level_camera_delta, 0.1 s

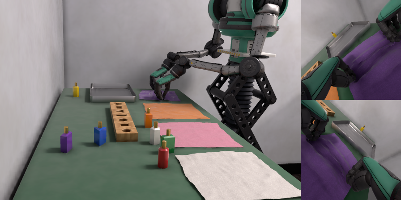R 55 355 1683, 1 100 -4, -93 -1 -36, 0, tips 15 36 123, 21 46 124, 3 46 124, -12 47 122, -28 49 109. L 77 353 1493, -2 100 3, 100 2 -6, 0, tips 17 -41 125, 21 -48 125, 7 -52 127, -12 -47 122, -27 -49 110. Base. Camera 370, 1 24 97, 100 -5 0

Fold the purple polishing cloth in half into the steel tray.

R500501502500500500500t505535482i498481489m503491495r500501500l500500500 L500501500500500500500t503461477i497522489m497514493r500500500l500500500 B500500500
